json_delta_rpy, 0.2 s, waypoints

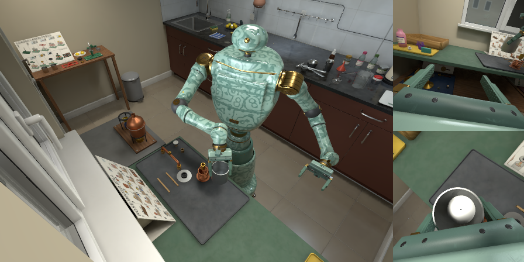R 521 74 173, 43 27 -86, 52 -85 0, 86. L 290 498 85, 95 -31 -7, -31 -95 -5, 110. Base. Camera 1117 286 1058, -63 -36 -69, -48 88 -2

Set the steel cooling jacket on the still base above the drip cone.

{"right": {"position": {"x": -1.0, "y": -48.7, "z": 25.3}, "rotation": {"roll": -0.3, "pitch": 0.2, "yaw": -5.6}, "grip": 0.71}, "left": {"position": {"x": 0.0, "y": -0.1, "z": 0.1}}, "base": {"forward": 0.1, "left": 0.0, "turn_left": 0.0}}
